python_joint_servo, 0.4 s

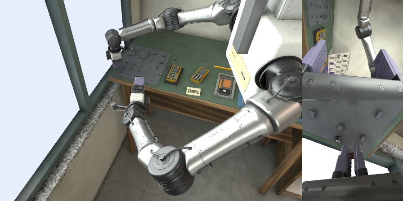R joints 49 44 -57 67 63 -80 0, 580 -413 908, 0 0 -100, -28 96 0, 10. L joints 67 25 -105 92 20 31 132, 445 -81 1045, -12 -99 0, 0 0 100, 94. Torso joints 468. Base. Camera 433 661 1787, -3 -67 -74, -100 4 1
right.servo_j([0.850, 0.773, -1.002, 1.169, 1.104, -1.399, 0.003])
right.gripper.move(0.010)
left.servo_j([1.173, 0.444, -1.836, 1.614, 0.341, 0.549, 2.308])
left.gripper.move(0.094)
torso.move(0.468)
base.move(0.000, 0.000, 0.000)

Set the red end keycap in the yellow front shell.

right.servo_j([0.737, 0.993, -1.050, 1.590, 1.138, -1.372, -0.406])
right.gripper.move(0.008)
left.servo_j([1.174, 0.443, -1.836, 1.614, 0.341, 0.549, 2.309])
